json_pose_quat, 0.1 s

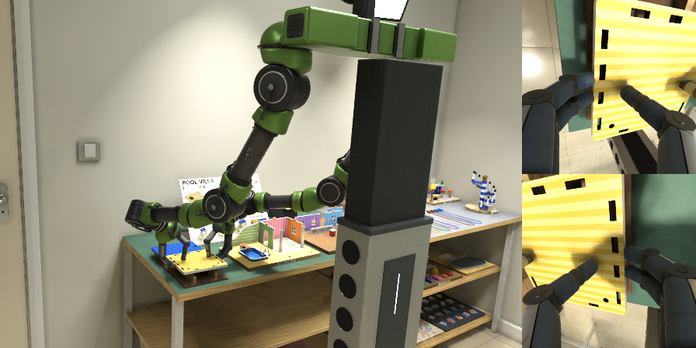R 515 172 65, 0 34 -94, -1 -94 -34, 28, tips 0 -21 146, 12 24 148, -12 24 148. L 519 317 69, 0 -33 -94, -1 -94 33, 27, tips 0 21 145, 12 -23 148, -12 -23 148. Base. Camera -856 921 680, 81 -56 -19, -56 -83 5
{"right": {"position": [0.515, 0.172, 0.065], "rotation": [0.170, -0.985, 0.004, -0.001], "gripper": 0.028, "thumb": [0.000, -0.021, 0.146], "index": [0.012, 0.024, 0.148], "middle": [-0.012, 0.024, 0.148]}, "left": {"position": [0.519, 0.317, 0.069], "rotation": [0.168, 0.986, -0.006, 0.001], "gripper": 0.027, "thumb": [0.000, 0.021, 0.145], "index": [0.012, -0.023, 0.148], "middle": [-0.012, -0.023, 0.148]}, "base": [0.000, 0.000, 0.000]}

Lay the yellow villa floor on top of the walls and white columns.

{"right": {"position": [0.516, 0.175, 0.068], "rotation": [0.173, -0.985, 0.004, 0.000], "gripper": 0.012, "index": [0.012, 0.011, 0.144], "middle": [-0.012, 0.011, 0.144]}, "left": {"position": [0.518, 0.314, 0.069], "rotation": [0.172, 0.985, -0.007, -0.001], "gripper": 0.012, "thumb": [0.000, 0.022, 0.145], "index": [0.012, -0.012, 0.145], "middle": [-0.012, -0.012, 0.144]}}
